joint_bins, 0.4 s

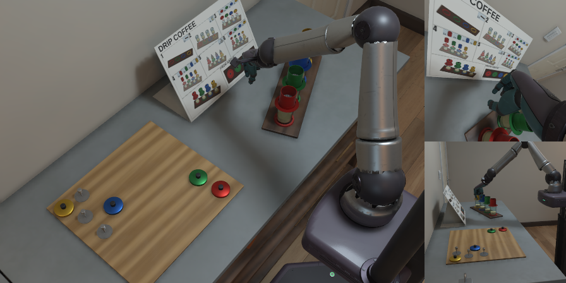R joints 42 42 29 96 -76 23 72, 603 -215 1041, 0 -1 -100, 85 -53 0, 8, tips 16 30 124, 15 63 126, 6 44 74, -10 40 66, -21 39 59. Torso joints 804. Base. Camera -35 720 2180, 39 -46 -80, -76 -65 0

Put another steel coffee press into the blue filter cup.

97 127 128 143 95 124 161 20 128 128 128 128 128 128 128 128 128 128 128 128 128 128 128 129 128 128 128
